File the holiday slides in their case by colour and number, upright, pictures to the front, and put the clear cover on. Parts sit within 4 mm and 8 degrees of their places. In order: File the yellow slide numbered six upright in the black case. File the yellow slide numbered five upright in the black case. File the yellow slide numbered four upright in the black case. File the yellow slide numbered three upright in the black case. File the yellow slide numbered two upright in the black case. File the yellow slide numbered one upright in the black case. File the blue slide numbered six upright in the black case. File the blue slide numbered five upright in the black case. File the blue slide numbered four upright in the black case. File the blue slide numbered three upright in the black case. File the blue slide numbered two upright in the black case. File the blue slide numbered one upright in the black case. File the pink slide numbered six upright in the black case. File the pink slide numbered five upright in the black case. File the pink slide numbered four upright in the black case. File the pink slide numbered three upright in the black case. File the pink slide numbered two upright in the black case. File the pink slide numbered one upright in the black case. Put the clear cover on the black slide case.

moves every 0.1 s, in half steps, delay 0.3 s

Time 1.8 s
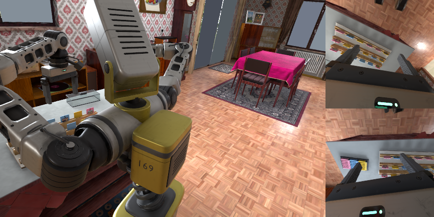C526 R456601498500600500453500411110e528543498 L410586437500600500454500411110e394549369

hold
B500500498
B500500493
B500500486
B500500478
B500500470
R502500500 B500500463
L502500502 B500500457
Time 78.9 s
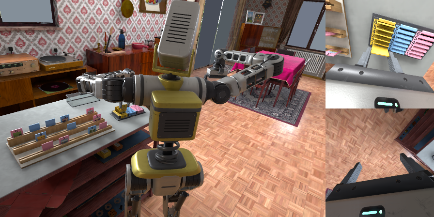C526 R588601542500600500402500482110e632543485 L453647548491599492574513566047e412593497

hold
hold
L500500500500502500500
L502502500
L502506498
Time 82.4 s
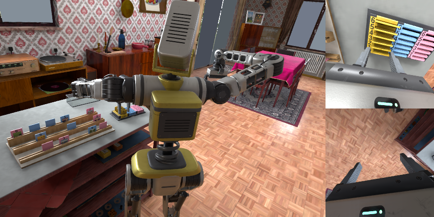C526 R588601542500600500402500482110e632543485 L453655548500600500575500566053e408598491

L460456433500496500503
L449472414
L448484408500496500500
L448494408500494500500
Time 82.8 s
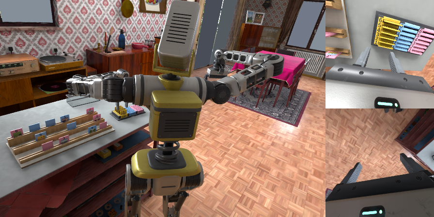C526 R588601542500600500402500482110e632543485 L450646544500600500575500566053e404594488

L448498408498494500500
L448500408498496500500
L448500408498496500500
L446504409500494500500
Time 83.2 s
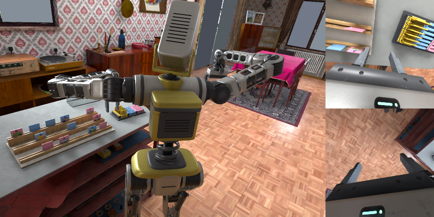C526 R588601542500600500402500482110e632543485 L438642522500600501572499569056e392590470

L447506411500494500500
L454514420
L462522433498498500500
L476526457
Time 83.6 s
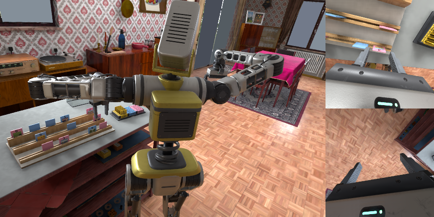C526 R588601542500600500402500482110e632543485 L426642503500600501569499572056e385582447

L489524481
L497516496
hold
L498502500
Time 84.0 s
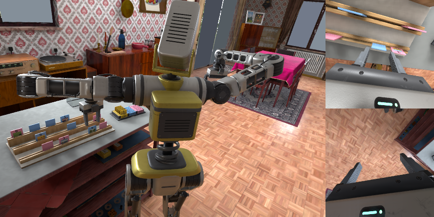C526 R588601542500600500402500482110e632543485 L419647491499600500568500573056e385573430

hold
hold
L500514502
L498528502
L498532500
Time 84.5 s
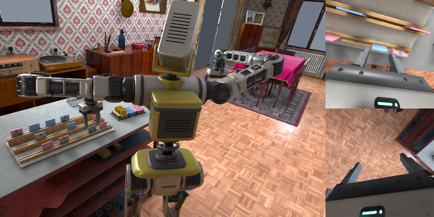C526 R588601542500600500402500482110e632543485 L419648491499600500568500573056e385573430

L500528500
L502518500
hold
hold
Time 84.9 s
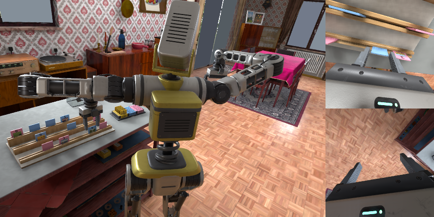C526 R588601542500600500402500482110e632543485 L419654491499600500568500573056e385574432

L498498500500500500488
hold
L500500500
hold
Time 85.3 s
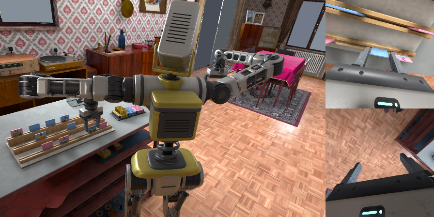C526 R588601542500600500402500482110e632543485 L419655491499600500568500573056e385575432

hold
L500500500500500500495
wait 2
L500486500
L500468500
L500448502
L505436509
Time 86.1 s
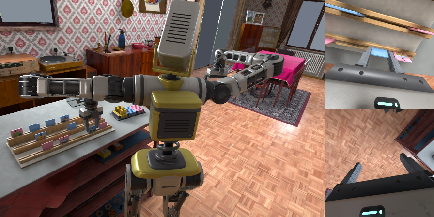C526 R588601542500600500402500482110e632543485 L419655491499600500568500573047e385575432

L515434534498500500500
L525438561496502503500
L534456582496504503500e495544602
L538474592496504503500
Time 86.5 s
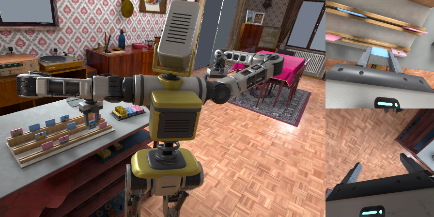C526 R588601542500600500402500482110e632543485 L419647491499600500568500573047e385573430

L540488595
L540496597498502502500
L540500597499504504500
L540500595499504504500
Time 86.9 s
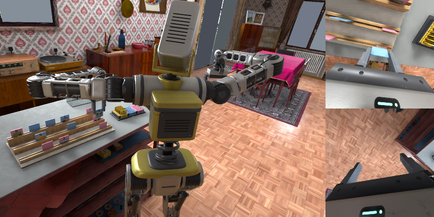C526 R588601542500600500402500482110e632543485 L426635507498600498570503572047e385581450

L540500595498504502500
L540500597498504502500
L540502597499504504500
L540502595499504504500
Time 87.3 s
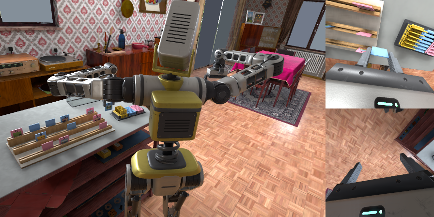C526 R588601542500600500402500482110e632543485 L435634528495600496571506570047e393588474

L540504595498504502500
L538508596498504502500
L536520592
L532532582500502502500
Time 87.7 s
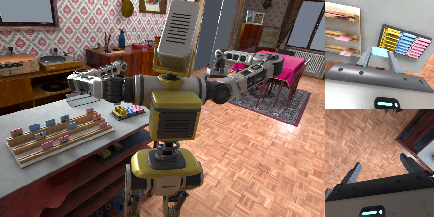C526 R588601542500600500402500482110e632543485 L444635549493600493573510568047e407589494

L522540557500502502500
L511544533
L502542514
L501534504
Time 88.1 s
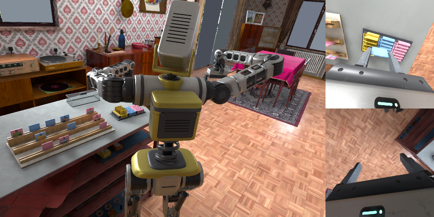C526 R588601542500600500402500482110e632543485 L451637566492599492574512566047e426588508

L500528500
L500522500
L500512500
L500504500
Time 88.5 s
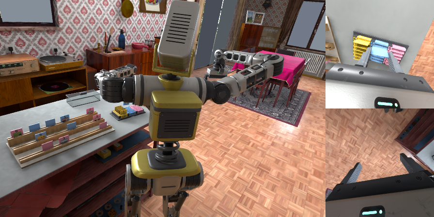C526 R587601542500600500402500482110e632543485 L453646572491599492574512566047e432590510

hold
hold
hold
L500502502
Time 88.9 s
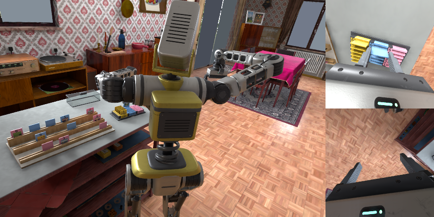C526 R588601542500600500402500482110e632543485 L453650572491599492575512566047e432592510

L500504502
L500506502
L500508502
L502510502
L502510502
L500510500502500500500
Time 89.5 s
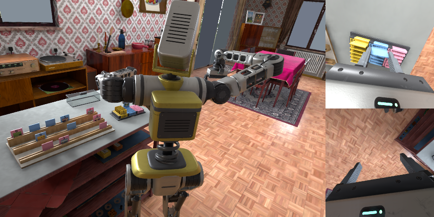C526 R588601542500600500402500482110e632543485 L453650573491599492574512566047e433592510

L500510500504500497500e489500495
L500510498505500495500
L498508498507500493500
L498512498507500491500
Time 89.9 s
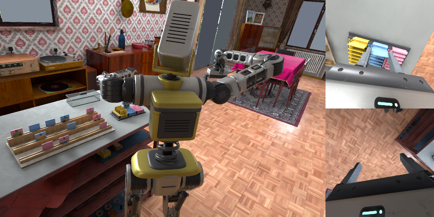C526 R588601542500600500402500482110e632543485 L454653573491599492574512566047e433593510

L498510500507500491500
L500510500507500493500
L500508500505500495500
hold
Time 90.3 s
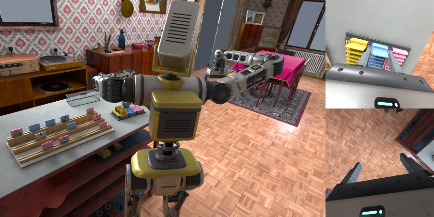C526 R588601542500600500402500482110e632543485 L453655572496600497575506566047e429594507

hold
L500500500500500500510
L500500500500500500506
hold
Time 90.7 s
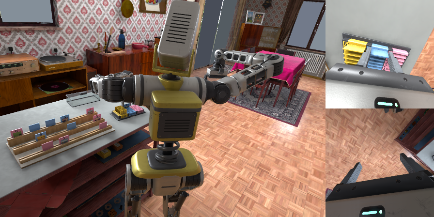C526 R587601542500600500402500482110e632543485 L453656572500600500575500566047e426596506

hold
hold
L500488500
L500472500
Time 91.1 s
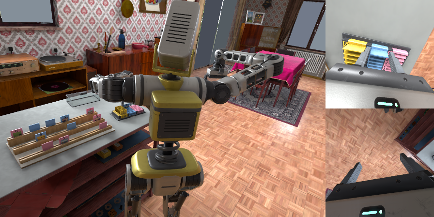C526 R588601542500600500402500482110e632543485 L453656572500600500575500566053e426596506

L495450495
L488438484
L468440460
L450450436
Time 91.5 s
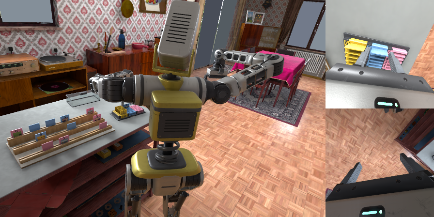C526 R588601542500600500402500482110e632543485 L453653572500600500575500566053e426595506

L438466420500498498500
L435482412500496498509
L432494411e423490418
L432498411498498500500
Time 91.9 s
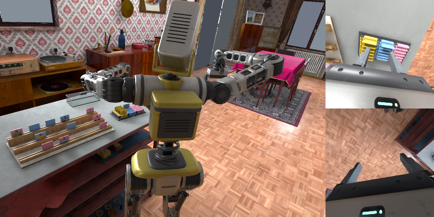C526 R588602542500600500402500482110e632543485 L448642566499600500575500566053e415591500

L432500411
L432502411498498500500
L432502411498496500500
L435500412
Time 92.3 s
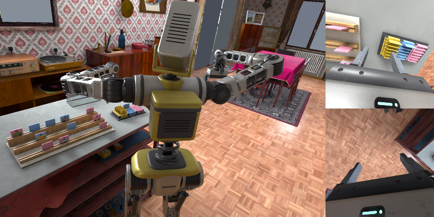C526 R588602542500600500402500482110e632543485 L432638546500600501574500568062e398589482

L433500413
L433500413500498500500
L432500411500496500500
L435500412
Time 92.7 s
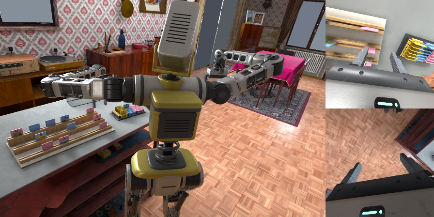C526 R588601542500600500402500482110e632543485 L420639529500600500572500569062e388586461

L433500413498498498500
L433500413498498498500
L433500413500498500500
L434500410500498500500
